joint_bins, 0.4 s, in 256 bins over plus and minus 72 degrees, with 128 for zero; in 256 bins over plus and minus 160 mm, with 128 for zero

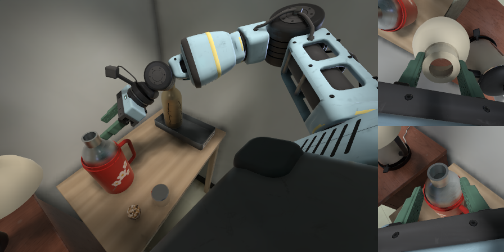R joints -38 134 58 108 136 -20 140, 554 -87 275, 31 77 -56, 93 -36 2, 61. L joints 154 26 -108 91 -58 89 92, 498 121 369, 0 0 -100, -54 84 0, 52. Torso joints 399. Base. Camera 176 -56 567, 53 -49 -70, -68 -73 0

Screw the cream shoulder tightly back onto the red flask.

111 128 140 101 135 89 91 120 128 128 128 128 128 128 128 91 128 128 128 128
